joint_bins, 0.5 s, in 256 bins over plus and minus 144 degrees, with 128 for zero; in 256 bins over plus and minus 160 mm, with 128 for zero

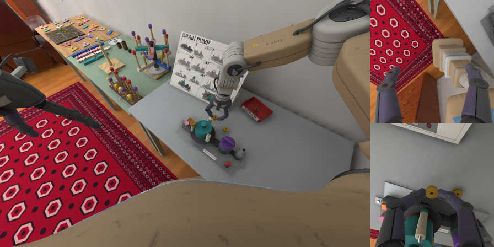R joints 101 18 -126 90 -58 9 -76, 404 -234 54, 1 0 -100, -54 -84 0, 20, tips 0 -20 145, 0 17 146. L joints 151 40 -122 132 -67 41 -93, 265 241 307, 0 0 -100, 0 -100 0, 126, tips 0 75 146, 0 -74 147. Torso joints 569. Base. Camera 69 -41 567, 53 -6 -84, -15 -99 -2

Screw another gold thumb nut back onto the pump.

142 126 128 137 128 137 92 10 128 128 128 128 128 128 128 128 128 128 128 128 128 255 128 128 128 128 128 128 127 128 128 128
